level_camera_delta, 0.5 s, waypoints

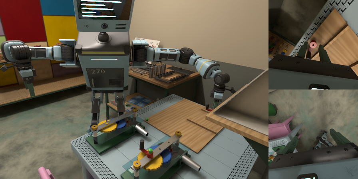R -559 377 823, 0 100 -1, -65 1 76, 110. L 558 549 979, 0 100 0, -37 0 -93, 38. Base. Camera 1308, 1 40 92, 100 -2 0

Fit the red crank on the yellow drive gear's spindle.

L501517499500500500500 B500500500
